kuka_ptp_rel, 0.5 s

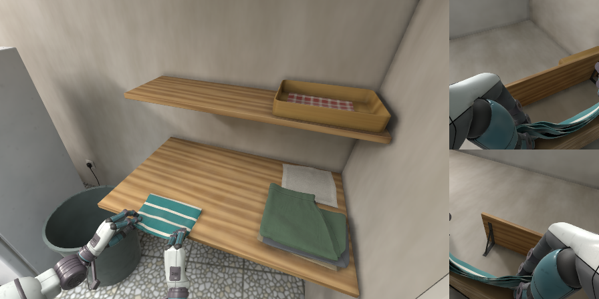R joints 8 9 -10 95 -10 33 17, 630 -100 793, 91 34 -25, 23 8 97, 1, tips 22 45 154, 30 65 155, 6 66 155. L joints 11 17 -19 94 8 33 4, 632 93 792, 90 -36 -24, -22 10 -97, 0, tips 22 -45 154, 31 -65 156, 6 -66 155. Torso joints 501. Base. Camera 246 -394 1504, 78 26 -57, 33 -94 2

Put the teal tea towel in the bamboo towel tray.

R: PTP_REL {A1 -0.27, A2 0.22, A3 -0.14, A4 1.44, A5 0.02, A6 -1.62, A7 0.28}
R: GRIP(0.3)
L: PTP_REL {A1 -0.30, A2 0.19, A3 0.22, A4 1.42, A5 0.18, A6 -1.52, A7 0.07}
L: SET_thumb({thumb_x 0.5, thumb_y -1.6, thumb_z -1.2})
L: SET_index({index_x -0.1, index_y 1.4, index_z -0.5})
